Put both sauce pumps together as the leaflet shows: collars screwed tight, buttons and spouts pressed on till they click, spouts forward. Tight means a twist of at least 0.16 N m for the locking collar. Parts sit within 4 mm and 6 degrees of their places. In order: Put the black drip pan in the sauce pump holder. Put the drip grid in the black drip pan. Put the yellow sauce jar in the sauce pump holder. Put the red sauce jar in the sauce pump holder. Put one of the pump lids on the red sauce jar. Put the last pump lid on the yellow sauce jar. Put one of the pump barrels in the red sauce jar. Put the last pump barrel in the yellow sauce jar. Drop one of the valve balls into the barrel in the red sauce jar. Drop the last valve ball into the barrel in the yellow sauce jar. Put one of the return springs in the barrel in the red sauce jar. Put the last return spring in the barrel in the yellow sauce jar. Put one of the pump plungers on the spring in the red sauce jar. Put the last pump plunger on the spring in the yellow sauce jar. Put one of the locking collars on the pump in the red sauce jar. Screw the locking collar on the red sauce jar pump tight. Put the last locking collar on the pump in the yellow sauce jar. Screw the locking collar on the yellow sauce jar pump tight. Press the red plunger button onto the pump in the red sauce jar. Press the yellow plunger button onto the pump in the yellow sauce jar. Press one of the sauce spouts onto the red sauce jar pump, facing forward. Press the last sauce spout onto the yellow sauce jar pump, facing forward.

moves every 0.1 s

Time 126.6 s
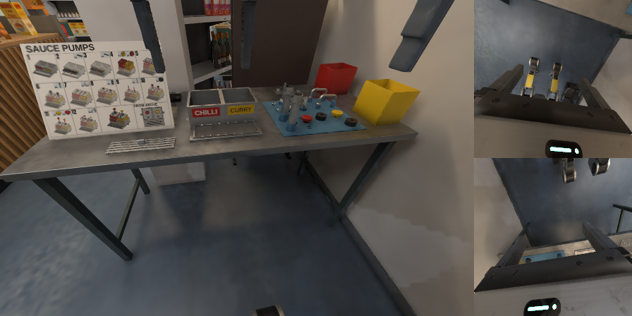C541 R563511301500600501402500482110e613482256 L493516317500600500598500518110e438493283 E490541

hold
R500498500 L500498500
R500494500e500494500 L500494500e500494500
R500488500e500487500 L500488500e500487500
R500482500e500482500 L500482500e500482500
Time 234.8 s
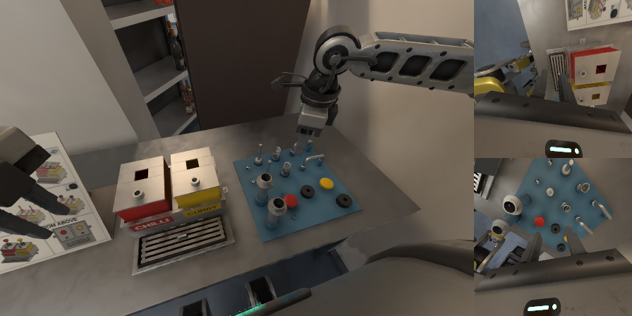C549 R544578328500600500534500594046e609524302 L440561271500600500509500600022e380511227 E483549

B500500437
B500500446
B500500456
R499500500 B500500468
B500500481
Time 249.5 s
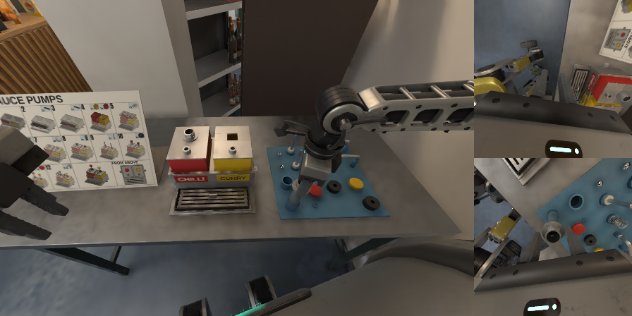C549 R546594309500600500535500594046e615528294 L440560271500600500509500600022e380511230 E483549

R500507500
hold
hold
hold
R500500500500500500460
R500500500500500500460
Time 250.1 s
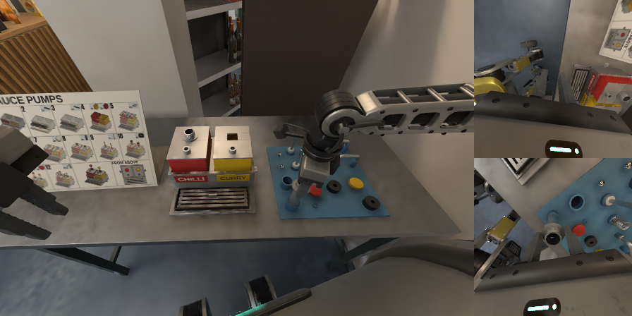C549 R546595309500600500535500594042e615528295 L440560271500600500509500600022e380511230 E483549

R500500500500500500460
R500500500500500500490
R500495500500500500490
R500485500500500500490
R500472500
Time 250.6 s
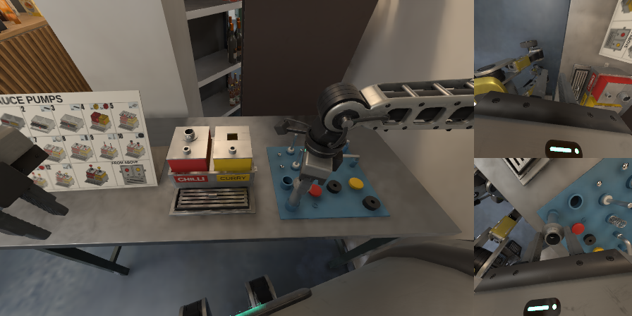C549 R546592309500600500535500594042e616528294 L440560271500600500509500600022e380511230 E483549

R499459501
R495450505
R487445512
R478449520500500500468
R468458528e467475529
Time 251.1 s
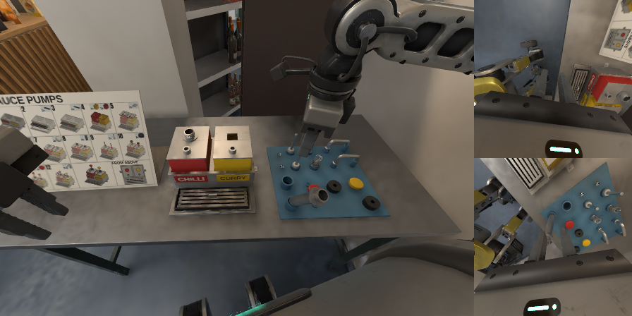C549 R539564316500600500535500594011e611519299 L440560271500600500509500600022e380511230 E483549

R461468535e458477532
R457477539
R455483540
R454485541
R455486540
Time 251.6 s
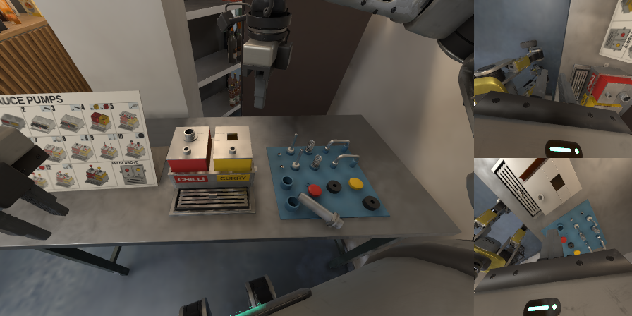C549 R514552337500600499535500594000e585510315 L440560271500600500509500600022e380511230 E483549

R457487539
R465493532
R476502521
R487510512
R495515506
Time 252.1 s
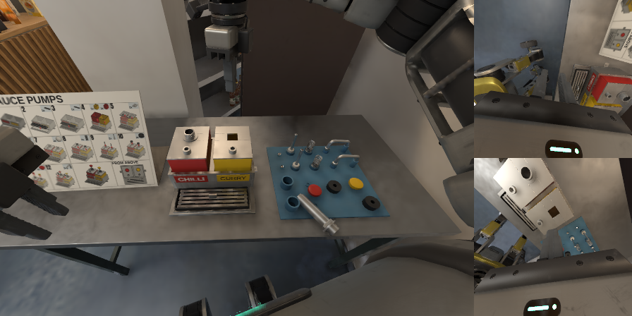C549 R501551349500600500535500594000e565509319 L440560271500600500509500600022e380511230 E483549

R499514502
hold
R501502500500500500500
hold
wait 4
B499500497
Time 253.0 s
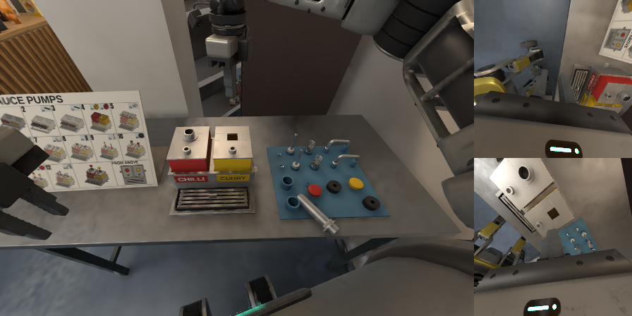C549 R500554349500600500535500594000e565511320 L440560271500600500509500600022e380511230 E483549

B495500488
B488500477
B482501465
R501499499 B477501454
R501499500 L501500500 B472501444
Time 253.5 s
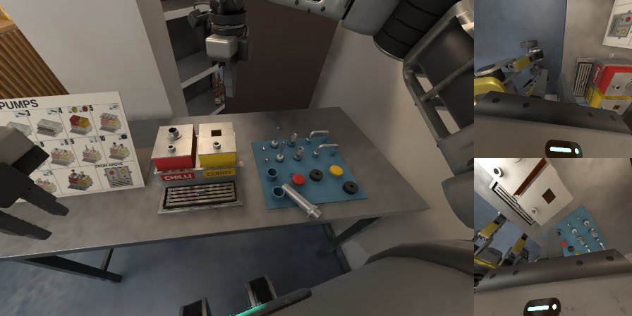C549 R500554349500600500535500594000e566511320 L440560271500600500509500600022e380511230 E483549

L501500501 B468502436
B466502431
R500500499 B464502427
L500500500 B463503425
B463503425
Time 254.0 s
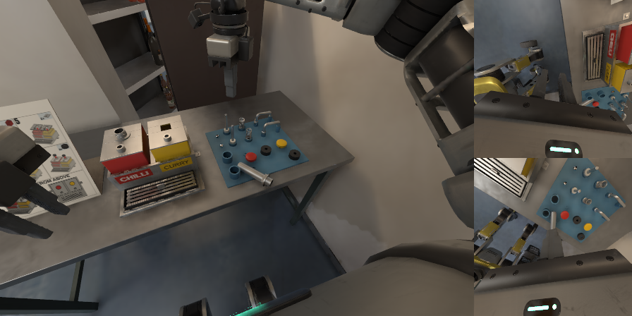C549 R501554349500600500535500594000e569511316 L440560271500600500509500600022e381511232 E483549

B465503428
B467502433
B470502439
B474501447
B479501456
